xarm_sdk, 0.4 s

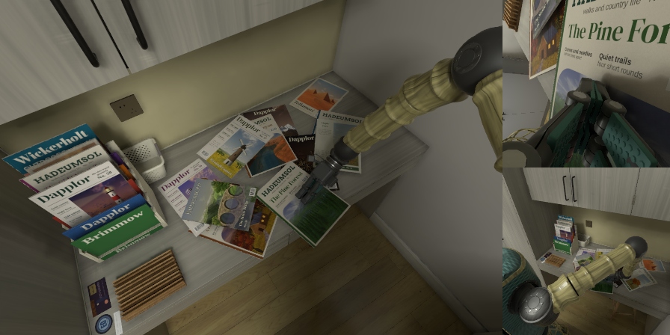R 688 -256 24, -14 80 -58, 11 -57 -81, 0. Base. Camera 340 66 909, 52 -20 -83, -46 -89 -7
arm.set_servo_cartesian([687.6, -255.6, 23.9, -125.5, -0.6, 10.1])
arm.set_gripper_position(0)
base.move(0.0, 0.0, 0.0)

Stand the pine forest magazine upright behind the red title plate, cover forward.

arm.set_servo_cartesian([659.2, -256.3, 20.9, -125.6, -0.2, 10.3])
